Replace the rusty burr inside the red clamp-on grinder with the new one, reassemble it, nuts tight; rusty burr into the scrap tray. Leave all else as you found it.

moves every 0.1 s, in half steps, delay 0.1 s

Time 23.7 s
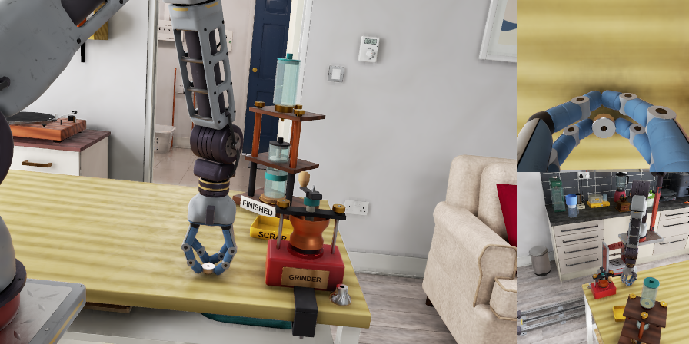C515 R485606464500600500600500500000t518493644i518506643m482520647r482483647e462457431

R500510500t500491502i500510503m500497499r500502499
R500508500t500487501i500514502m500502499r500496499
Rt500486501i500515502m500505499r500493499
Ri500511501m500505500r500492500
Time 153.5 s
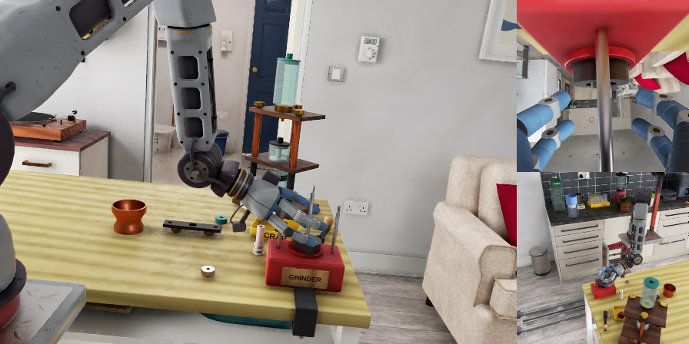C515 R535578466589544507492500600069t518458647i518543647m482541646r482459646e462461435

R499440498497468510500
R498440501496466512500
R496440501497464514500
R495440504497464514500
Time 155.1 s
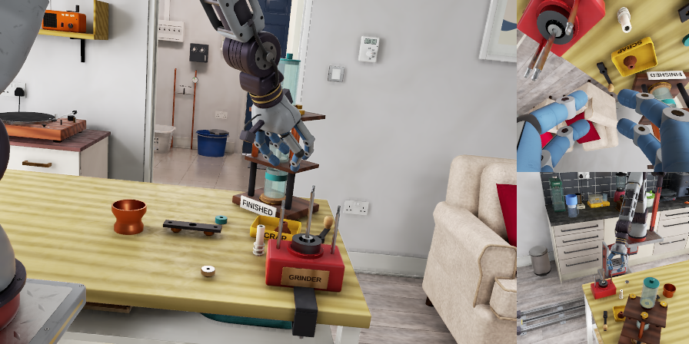C515 R521553484535583543423500563030t518477646i518523646m482523646r482477646e452435404

R479544531478492516500t500501500i500499500m500499500r500501500
R484548525478494516500t500502499i500497499m500498499r500503499
R487552522478496516500t500499501i500502501m500502501r500498501
R490554519478498516500
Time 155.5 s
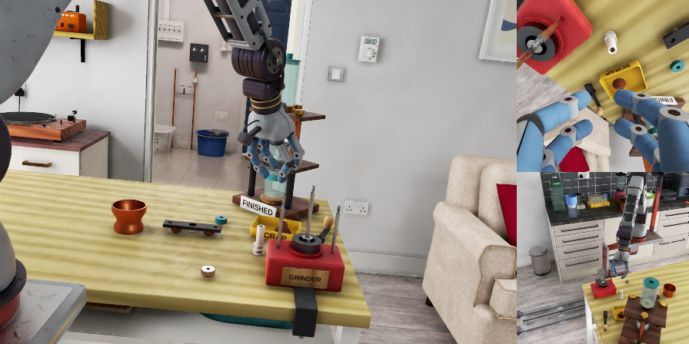C515 R516564490521593529419500559024t518480646i518520646m482520646r482480646e458443415

R493556515478502516500
R495556510478504516500
R495556510480504516500
R496556508482506515500
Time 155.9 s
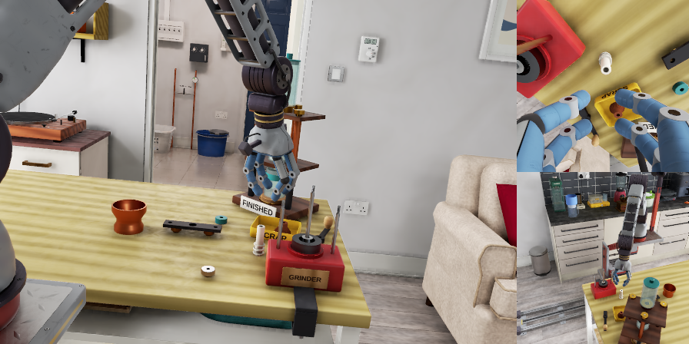C515 R514576492510598514420500560026t518479647i518521646m482521646r482479646e463452425

R498556507481508513500
R501552504481508513500
R501542504485506512500
R503526501492504507500
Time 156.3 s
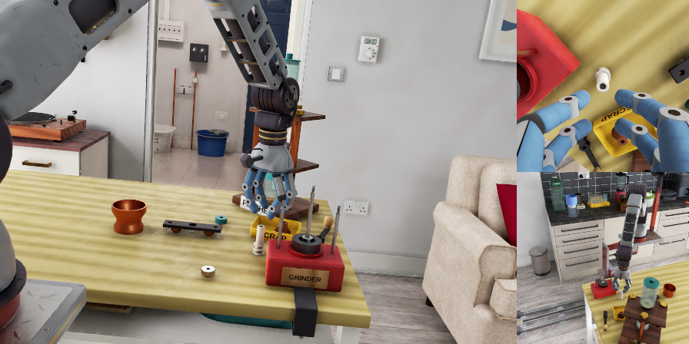C515 R514585492502600502423500564026t518479647i518521646m482521646r482479646e467461432

R500514500
hold
hold
hold
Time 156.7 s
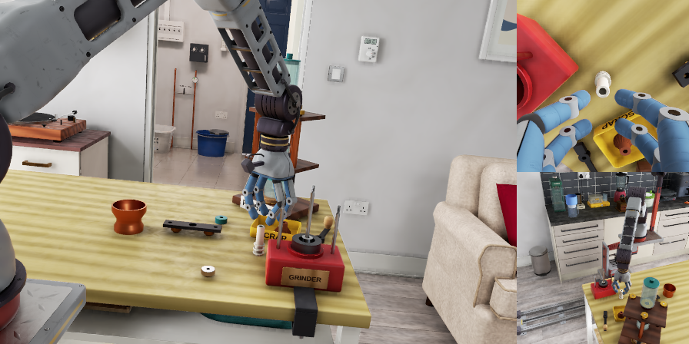C515 R514588492500600500424500565026t518479647i518521646m482521646r482479646e469464434

R500512500
R500524500
R500532500
R500526500t500502500i500499500m500499500r500501500
R500522500t500506500i500495500m500496500r500504500
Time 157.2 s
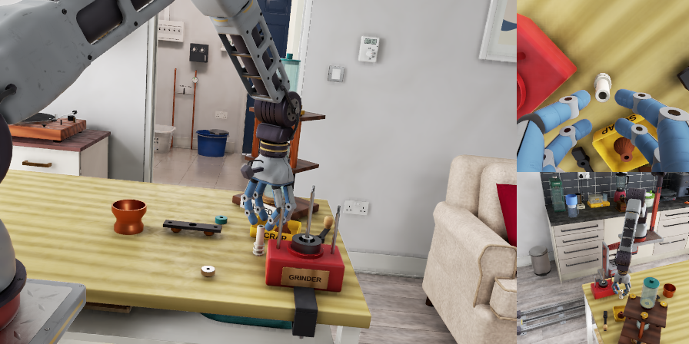C515 R514592492500600500424500565026t518479647i518521646m482521646r482479646e470467435

R500516500
Rt500506500i500495500m500496500r500504500
Rt500506500i500495500m500496500r500504500
Rt500505500i500495500m500496500r500504500
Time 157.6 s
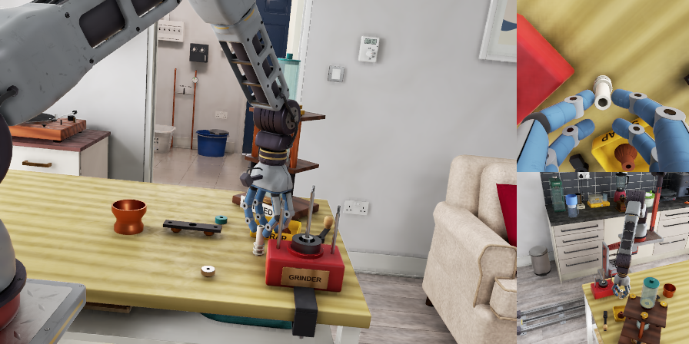C515 R514596492500600500424500565015t518486647i518516647m482517646r482483646e471468436

Rt500501500i500499500m500496501r500504501
Ri500500499m500496500r500504500
Ri500500499m500495500r500505500
Rt500507497i500491497m500495497r500505497
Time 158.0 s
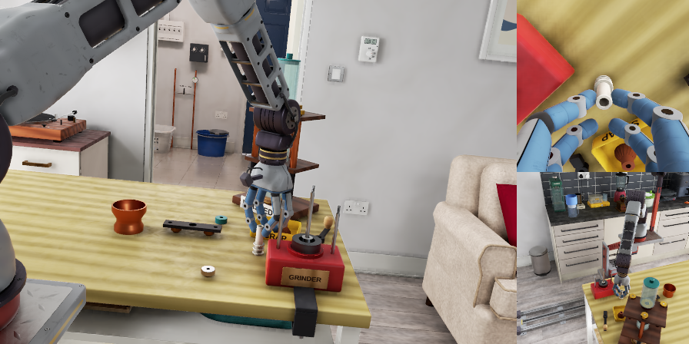C515 R514595492500600500424500565014t518486647i518517647m482513647r482487647e471468436

Rt500512496i500484495m500489495r500511495
Rt500515493i500479491m500485492r500515492
Ri500480492m500488494r500512494
Rt500514494
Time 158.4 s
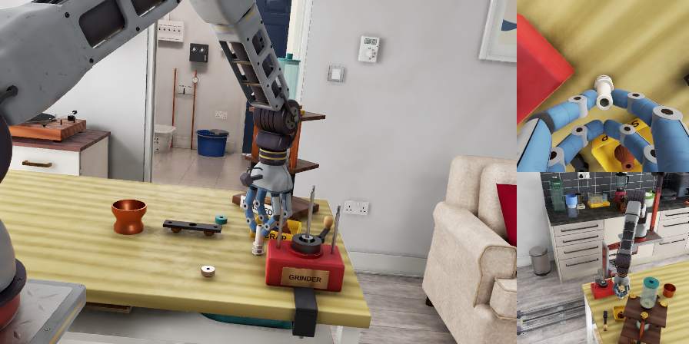C515 R514595492500600500424500565010t518489647i518515647m482506644r482494644e471468436

R500490500
R500478500500502500500
R502458499500508500500
R503442497500514500500
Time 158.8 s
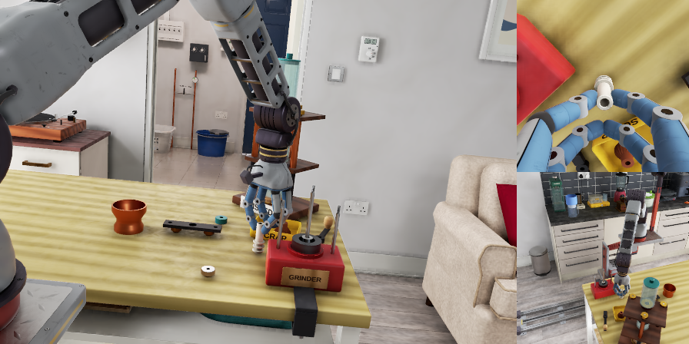C515 R514593492500600500424500565010t518489647i518515647m482506643r482494643e470467436

R506426494500518500500
R509418490500520500500
R514416486500522500500
R517418481501524502500
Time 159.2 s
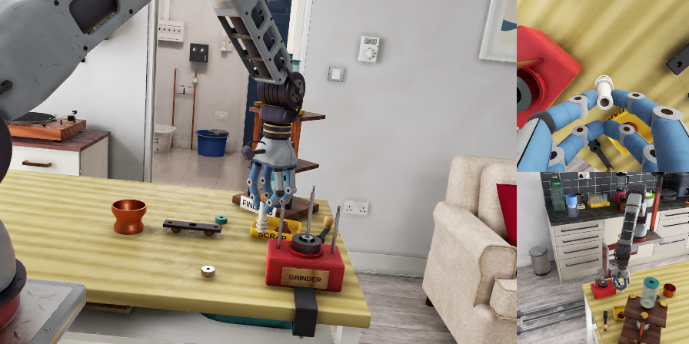C515 R515577491501600500434500575010t518489647i518515647m482506643r482494643e467458429

R521422475499526503500
R525424470498528501500
R530426466500528500500
R533430463500528500500
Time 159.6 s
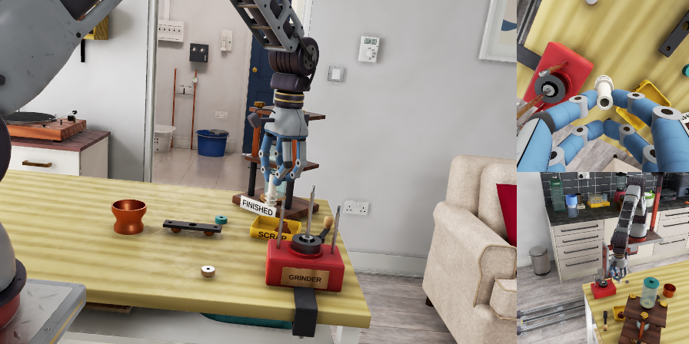C515 R520561486500600500449500586010t518489647i518515647m482506643r482494643e466451421

R538434459500528500500
R540440458500528500500
R543444455500528500500
R543450455498528501500
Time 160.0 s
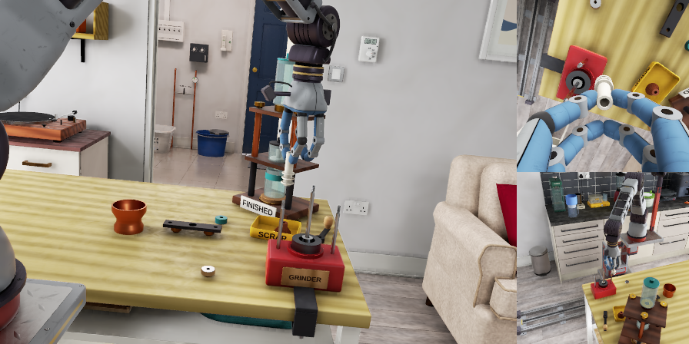C515 R528547477500600501468500595010t518489647i518515647m482506643r482494643e467446414

R538456459498528501500
R531468463500526500500
R526486472500524500500
R520502478500522500500
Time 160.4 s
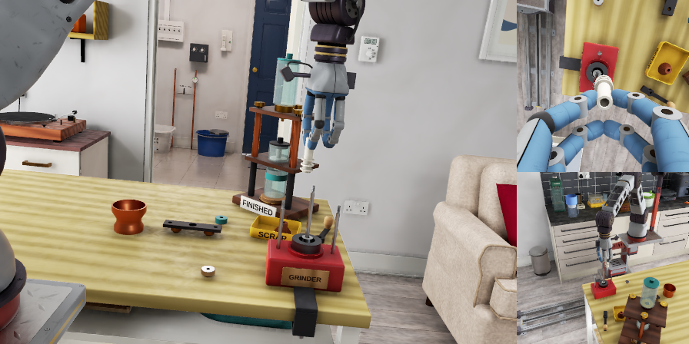C515 R536539469500600500487500599010t518489647i518515647m482506643r482494643e468445409

R513520489500518500500
R506526494500516500500
R504522499500510500500
R502512499
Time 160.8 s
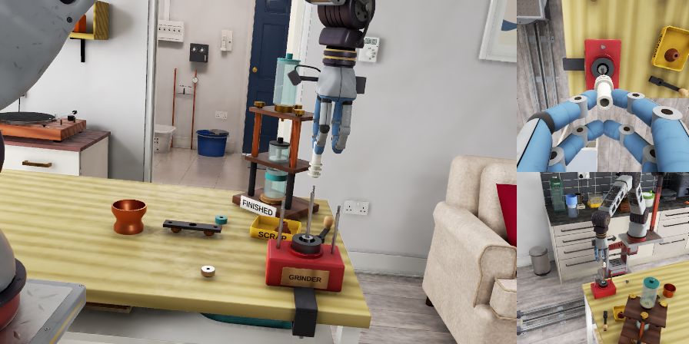C515 R538543467500600500500500600010t518489647i518515647m482506643r482494643e470446409

hold
hold
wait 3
R499502498
R499506496
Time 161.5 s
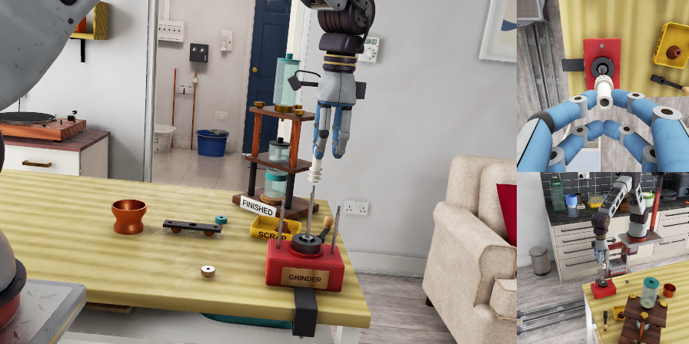C515 R538544466500600500500500600010t518489647i518515647m482506643r482494643e470446409

R499508498
R500510500
R500510500
R500510500
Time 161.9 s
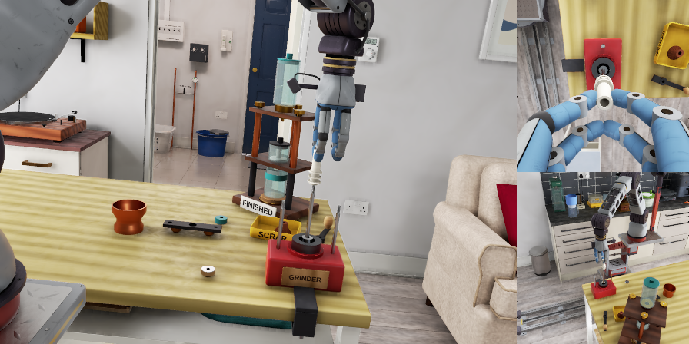C515 R538545466500600500500500600010t518489647i518515647m482506643r482494643e470446410

R500510500
R500512500
R500510500
R500510500
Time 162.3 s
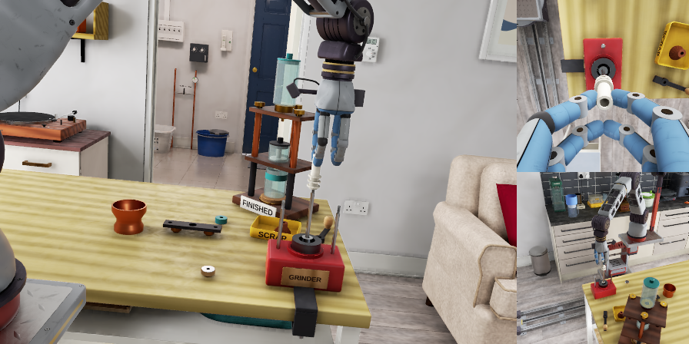C515 R538548466500600500500500600010t518489647i518515647m482506643r482494643e471447410

R500510500
R500512500
hold
hold
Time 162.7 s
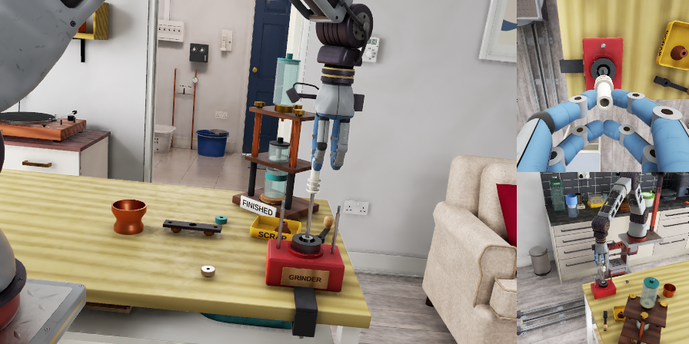C515 R538550466500600500500500600010t518489647i518515647m482506643r482494643e471447410

hold
R500512500
R500524500
R500540500
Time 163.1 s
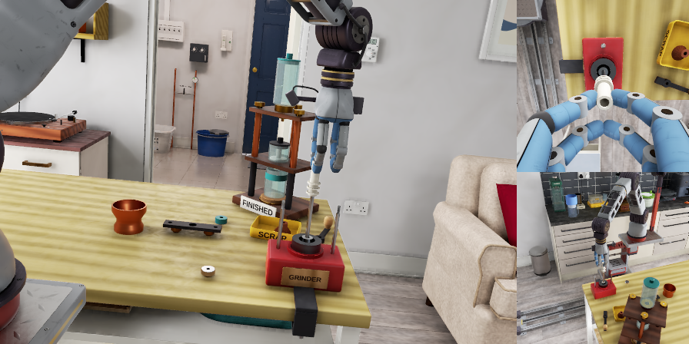C515 R538552466500600500500500600010t518489647i518515647m482506643r482494643e472448411

R500546500
R500552500
R500552500
R501552502
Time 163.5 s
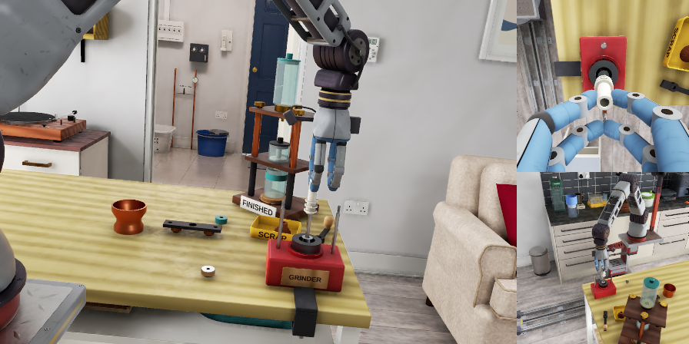C515 R538561466500600500500500600010t518489647i518515647m482506643r482494643e474450413

R501546502
R500538500
R500528500
R500520500
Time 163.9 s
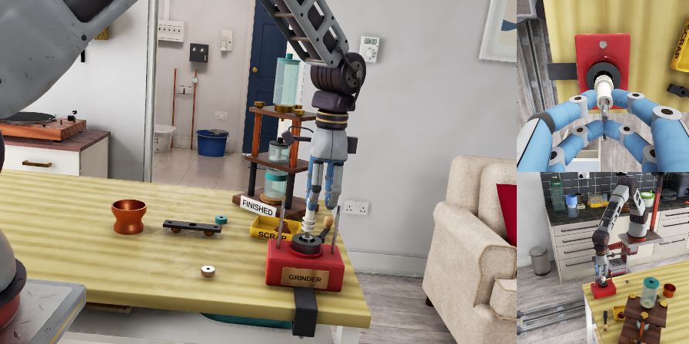C515 R538571466500600500500500600010t518489647i518515647m482506643r482494643e477455415

R500514500
hold
hold
hold
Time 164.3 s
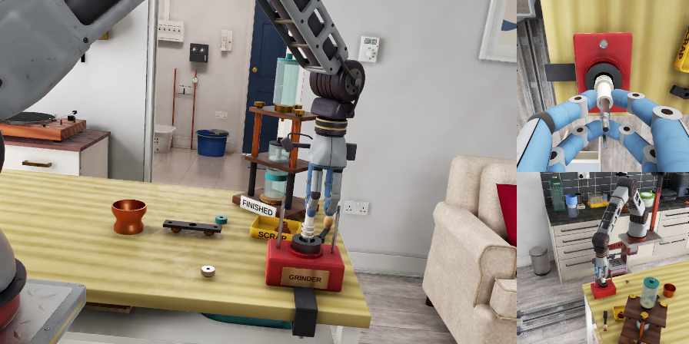C515 R538573466500600500500500600010t518489647i518515647m482506643r482494643e478455416

Rt500510496i500484494m500492497r500508497
R500498500t500503499i500494498m500497499r500503499
Rt500499500i500501500m500501500r500499500
hold
Ri500501500m500501500r500499500
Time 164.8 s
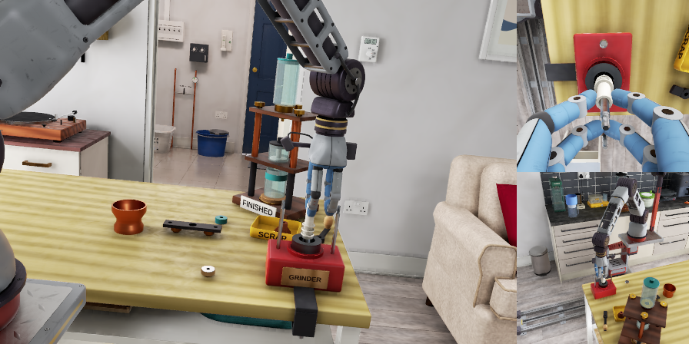C515 R538572466500600500500500600014t518487647i518517647m482507644r482493644e478455416

Rt500500499i500501500m500501500r500499500
Rt500497500i500503500m500503500r500497500
Rt500492499i500506499m500508501r500492501
Rt500492500i500506500m500510502r500490502
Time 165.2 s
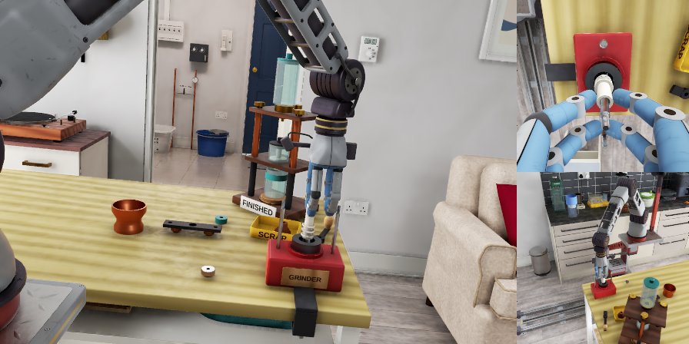C515 R538572466500600500500500600019t518484647i518519647m482510644r482490644e478455416

Ri500504500m500510502r500490502
Rt500499500i500499500m500505502r500494502
R500490500t500498500i500501500m500506501r500493501
R500474500t500494500i500505500m500508501r500492501
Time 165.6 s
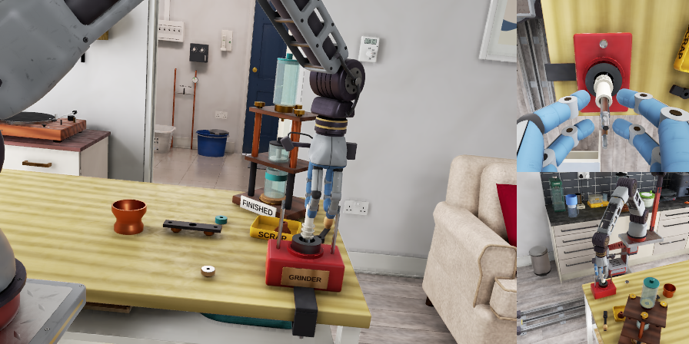C515 R538572466500600500500500600027t518479647i518522647m482519646r482481646e477455416

R496452501t500491500i500509500m500511500r500489500
R492436503t500489500i500511500m500512500r500488500
R483432506t500489500i500512500m500512500r500488500
R474438509t500489500i500512500m500512500r500488500
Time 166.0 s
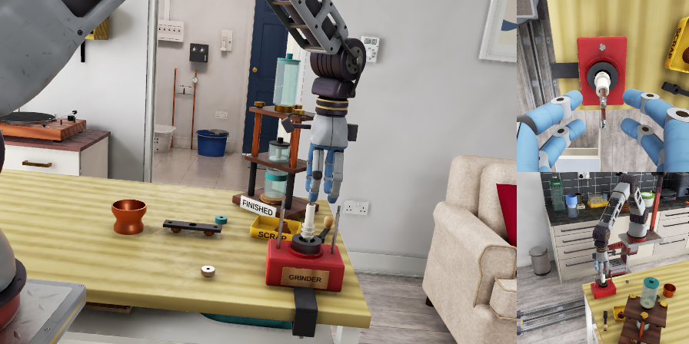C515 R537562466500600500500500600046t518469647i518531647m482530647r482470647e475452414

R459454515t500488500i500512500m500513500r500488500
R446468522t500488500i500512500m500513500r500488500
R429490528t500490500i500509500m500510500r500490500
R415504535
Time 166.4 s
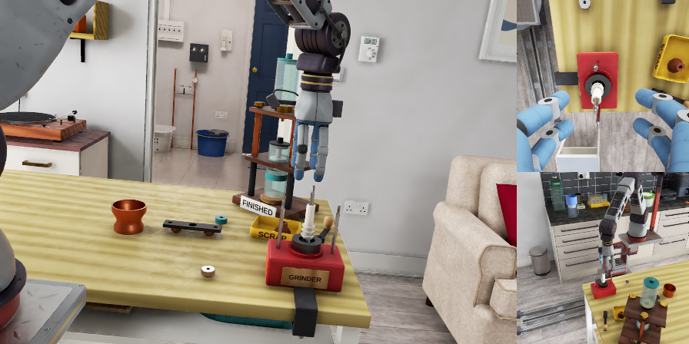C515 R528553470500600500500500600074t518455647i518545647m482544647r482456647e468446412

R403520537
R398524541
R398528541m500501500
R396530542
